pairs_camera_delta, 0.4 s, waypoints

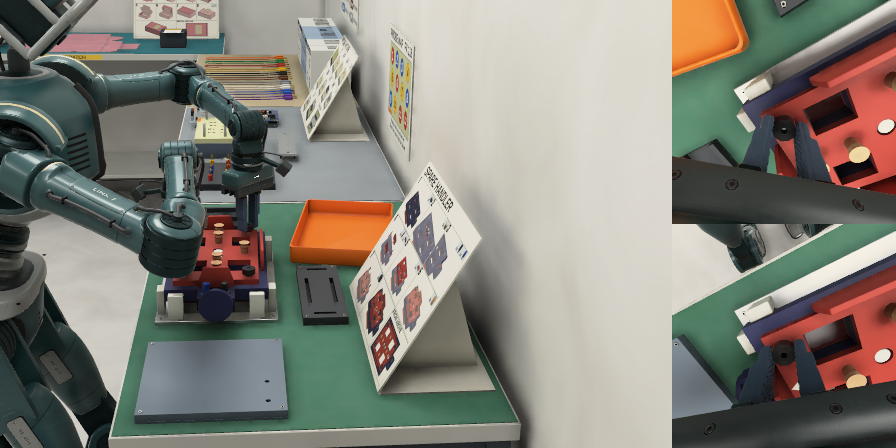R -282 78 1775, -1 94 34, 12 -34 93, 22. L -184 -2 2000, -3 94 34, -59 26 -76, 23. Base. Camera 763, 2 -94 -34

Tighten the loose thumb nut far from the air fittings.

R: position x=+0 y=+2 z=+1 rotation rx=-0.3 ry=+47.5 rz=+17.4 grip=-22 | L: position x=+1 y=+0 z=-1 rotation rx=-0.4 ry=+9.8 rz=+3.6 grip=-23 | base forward=+0 left=+0 turn_left=+0.0
